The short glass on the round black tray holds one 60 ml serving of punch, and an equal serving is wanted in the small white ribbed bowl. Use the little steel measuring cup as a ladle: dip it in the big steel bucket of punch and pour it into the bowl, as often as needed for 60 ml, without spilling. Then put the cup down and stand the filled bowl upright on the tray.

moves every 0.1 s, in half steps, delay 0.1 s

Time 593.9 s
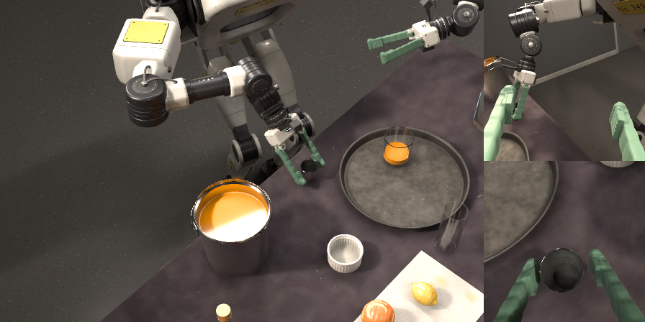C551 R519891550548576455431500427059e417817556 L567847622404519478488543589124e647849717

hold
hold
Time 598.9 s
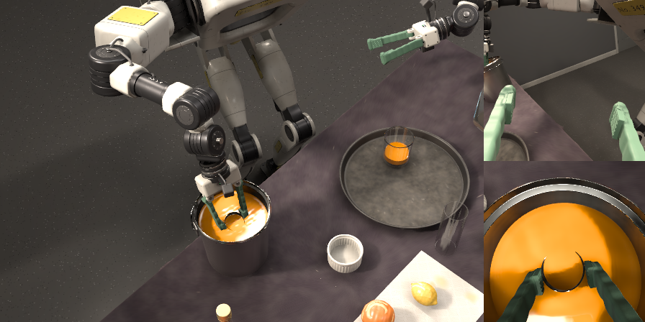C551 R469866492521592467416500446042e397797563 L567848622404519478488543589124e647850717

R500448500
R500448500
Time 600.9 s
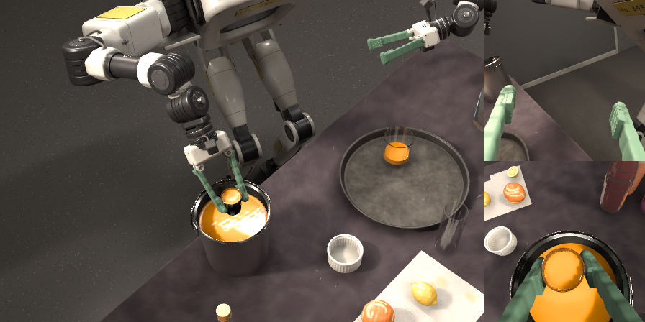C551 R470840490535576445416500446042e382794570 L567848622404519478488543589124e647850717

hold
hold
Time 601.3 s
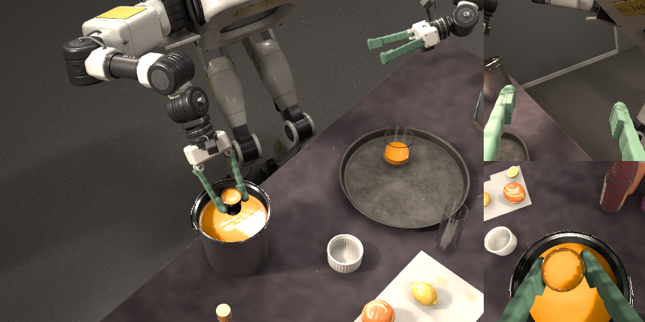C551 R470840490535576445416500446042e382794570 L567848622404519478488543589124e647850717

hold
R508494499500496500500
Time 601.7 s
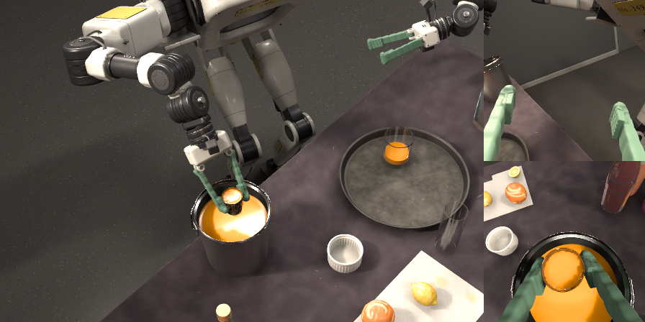C551 R471839490536576446417500444042e383794570 L567848622404519478488543589124e647850717

R556494494500476500500
R576498491500472500500
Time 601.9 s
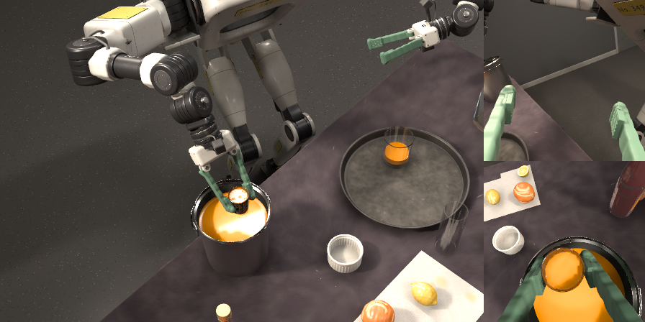C551 R476839489540576449421500439042e385794569 L567848622404519478488543589124e647850717

R591502490498470499500
R604504489498470499500
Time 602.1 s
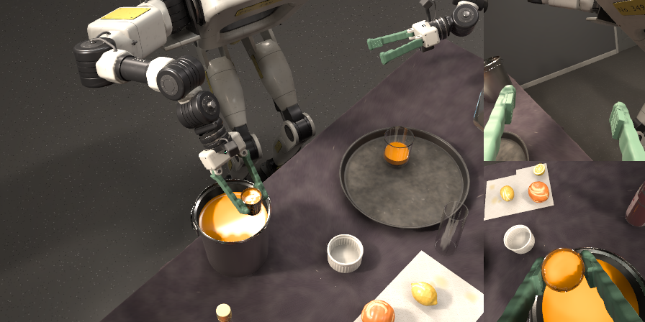C551 R484839488545576453428500431042e390793567 L567848622404519478488543589124e647850717

R608508487500470497500
R608520487498472499500
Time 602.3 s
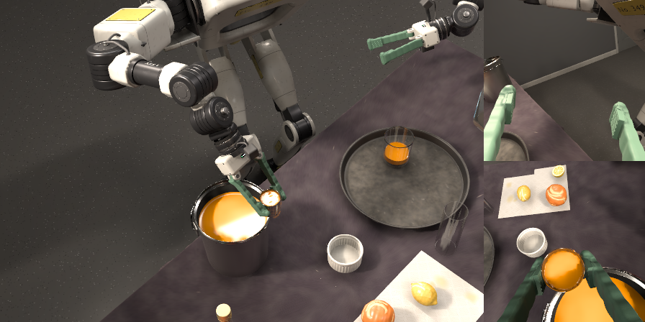C551 R496839487550576459436500423042e398793564 L567848622404519478488543589124e647850717

R605536487498472499500
R600548488498474499500
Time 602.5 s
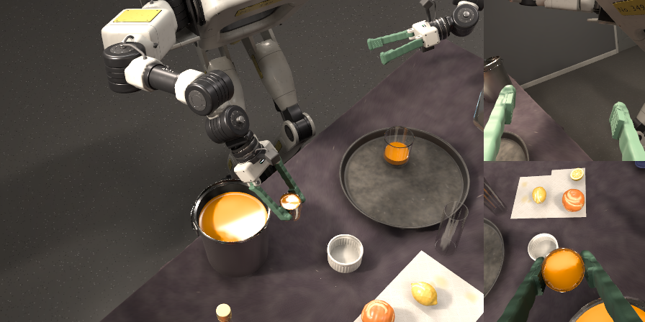C551 R507842486554576464445500416042e408794562 L567848622404519478488543589124e647850717

R591560490500474500500
R581572490500474500500
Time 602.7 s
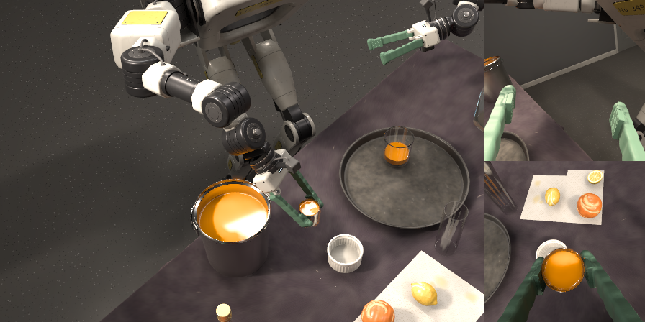C551 R518847484558576470454500411042e418796560 L567848622404519478488543589124e647850717

R573580491498474499500
R556584494498474499500
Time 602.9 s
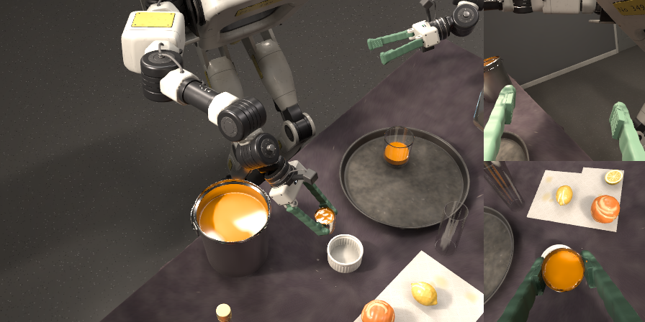C551 R526855483560576476463501407042e429800560 L567848622404519478488543589124e647850717

R542582496498474499500
R524570498498480499500
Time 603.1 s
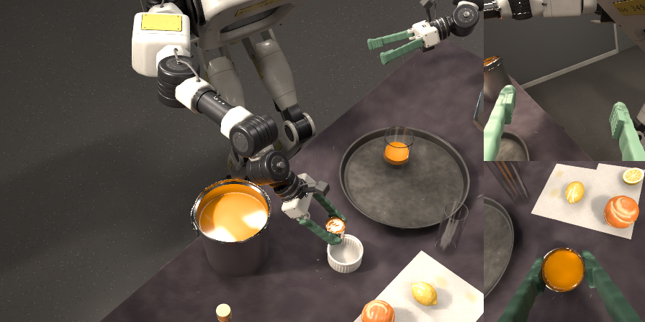C551 R532864483563576482472501404042e438805559 L567848622404519478488543589124e647850717

R510554500498488499500
R501534498
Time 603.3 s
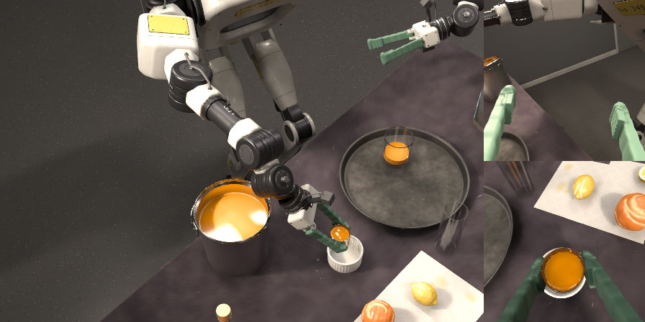C551 R534872483564576486479500402042e444810560 L567848622404519478488543589124e647850717

R498522499
R500508500
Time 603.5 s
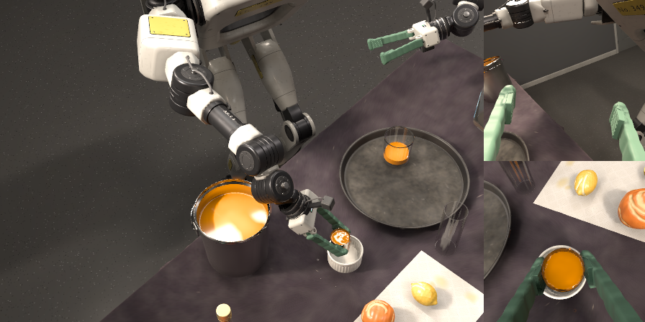C551 R534875483564575487480500402042e445813559 L567848622404519478488543589124e647850717

hold
R500500500
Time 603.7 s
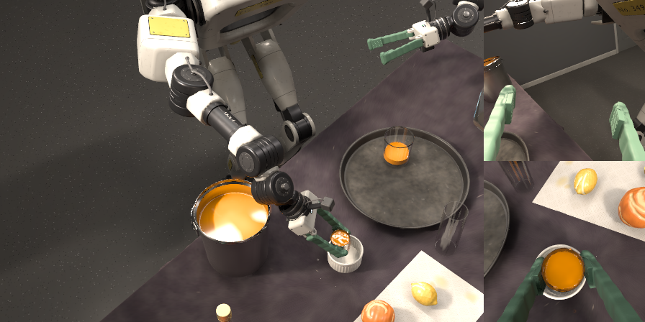C551 R535876483564575487480500402042e445814559 L567848622404519478488543589124e647850717

hold
hold
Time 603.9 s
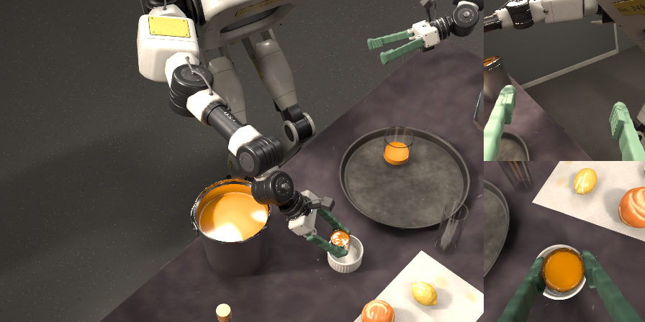C551 R535876483564575487480500402042e445814559 L567848622404519478488543589124e647850717

hold
hold
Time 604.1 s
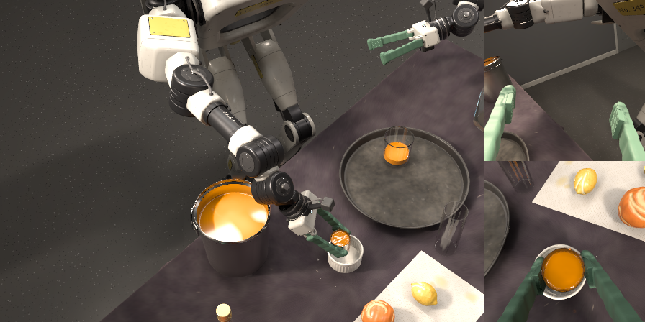C551 R535876483564575487480500402042e445814559 L567848622404519478488543589124e647850717

hold
hold
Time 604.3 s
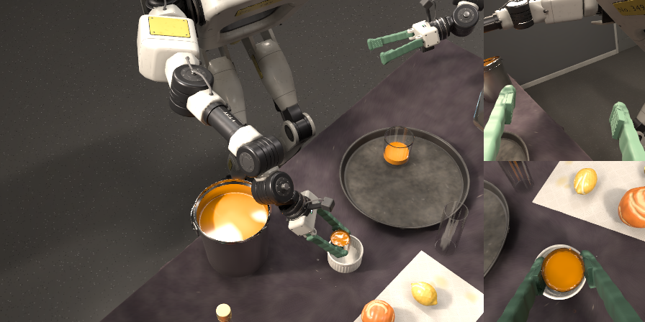C551 R535876483564575487480500402042e445814559 L567848622404519478488543589124e647850717

hold
R498500499498496506500
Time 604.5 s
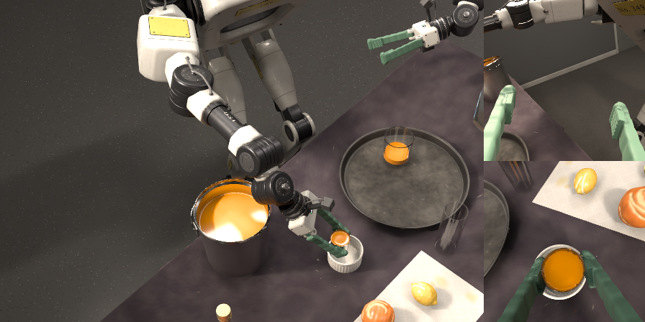C551 R535876483564575487480500402042e445814559 L567848622404519478488543589124e647850717

R497502498495494511500
R500502497487490518500
